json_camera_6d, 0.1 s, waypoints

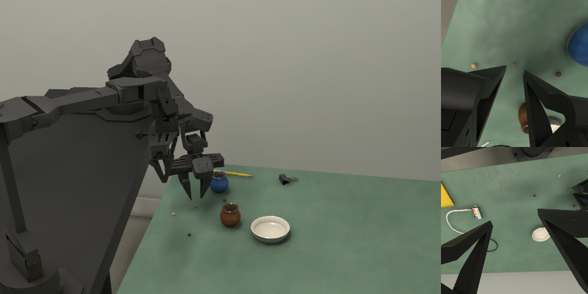R -121 53 1655, 8 89 45, 3 -45 89, 66. L -64 126 1919, 4 91 42, 96 -15 24, 26. Camera 1071, -2 -88 -48
{"right": {"position": [-0.121, 0.053, 1.655], "rotation": [-0.997, 0.054, 0.061, 0.030, -0.453, 0.891], "gripper": 0.066}, "left": {"position": [-0.064, 0.126, 1.919], "rotation": [-0.286, -0.389, 0.876, 0.957, -0.154, 0.244], "gripper": 0.026}}

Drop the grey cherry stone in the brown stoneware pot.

{"right": {"position": [-0.120, 0.053, 1.655], "rotation": [-0.996, 0.057, 0.067, 0.034, -0.456, 0.889], "gripper": 0.066}, "left": {"position": [-0.064, 0.129, 1.921], "rotation": [-0.285, -0.390, 0.876, 0.958, -0.154, 0.243], "gripper": 0.026}}
